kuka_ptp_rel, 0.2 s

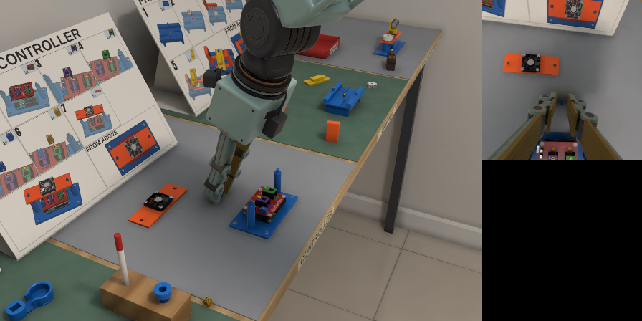R joints 18 63 70 9 28 -20, 1073 -316 29, 34 -3 -94, -9 -100 0, 23. Torso joints 197. Camera 661 365 587, 40 -74 -54, -88 -47 -1

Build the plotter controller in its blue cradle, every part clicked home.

PTP_REL {A1 -0.07, A2 0.02, A3 0.00, A4 -0.41, A5 -0.05, A6 0.88}
GRIP(0.0)
